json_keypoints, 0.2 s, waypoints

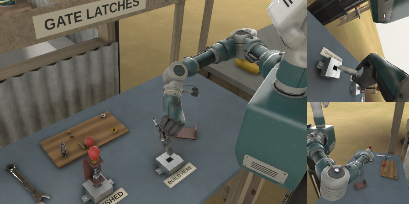R 352 19 123, 16 54 -83, -82 54 19, 7, tips 17 30 124, 16 60 125, 6 45 63, -10 43 56, -22 41 51. Base. Camera 15 666 837, 41 -68 -61, -84 -55 5
{"arm": {"points": [333.2, -45.0, 222.5, 363.7, 11.9, 120.4, 341.2, 26.6, 125.5], "thumb": [17.3, 29.7, 124.4], "index": [15.6, 59.5, 125.5], "middle": [6.2, 44.6, 62.8], "ring": [-10.0, 43.2, 55.8], "little": [-21.8, 41.5, 51.2]}, "base": [0.0, 0.0, 0.000]}

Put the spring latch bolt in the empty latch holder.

{"arm": {"points": [329.1, -50.2, 209.2, 353.3, 12.9, 109.6, 336.1, 22.3, 113.4], "thumb": [19.8, 59.8, 112.2], "index": [20.8, 32.3, 112.8], "middle": [6.1, 44.6, 62.7], "ring": [-10.4, 42.7, 55.9], "little": [-21.2, 40.7, 52.0]}, "base": [0.1, 0.0, 0.000]}
